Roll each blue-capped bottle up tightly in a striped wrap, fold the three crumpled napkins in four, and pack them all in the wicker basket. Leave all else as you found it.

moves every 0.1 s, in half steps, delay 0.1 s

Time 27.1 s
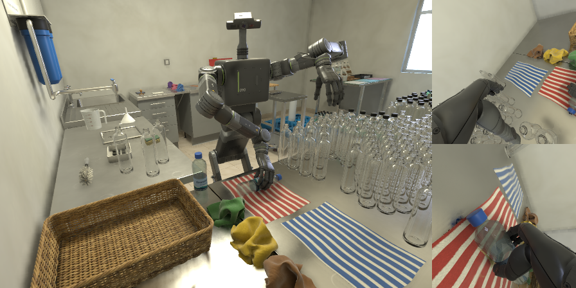C522 R545643474459589479546500411053t515512625i521579626m504581625r488580621l473575609e490552492 L609552485500600500488500599096t515512623i521394624m504394625r487393622l472396602e656508571

Rt500499499i500502499m500502500r500503500l500503500
Rt500498500i500503500m500503500r500503500l500504500
Rt500492500i500508500m500508500r500508500l500512500
Rt500488500i500513500m500513500r500513500l500517498
Rm500510500l500513497
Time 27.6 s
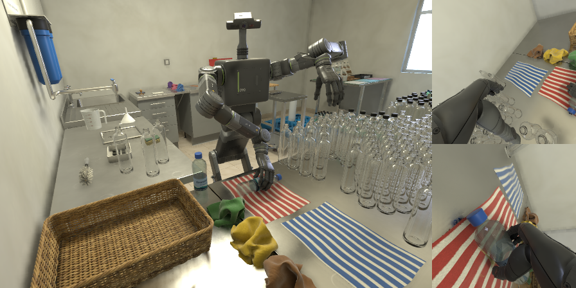C522 R545643474460589479546500411066t514506624i521586625m504588625r488587621l472586609e490552492 L609552485500600500488500599096t515512623i521394624m504394625r487393622l472396602e656508571

Rm500505500l500506498
Rl500502499
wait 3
R502486502
R505474503502500498500
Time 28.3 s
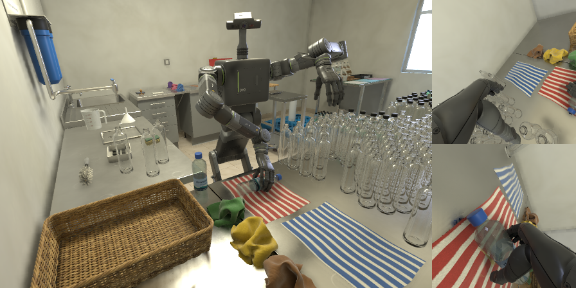C522 R545643474460589479546500411081t514499624i521594625m504595625r488595621l473594607e490552492 L609552485500600500488500599096t515512623i521394624m504394625r487393622l472396602e656508571

R509456506503500493500
R509448506504500491500t501501500i500499500m500499500r500499500l500501500e486466493
R509442506507500486500
R504446509510500480500t500504500i500496500m500497500r500497500l500497501
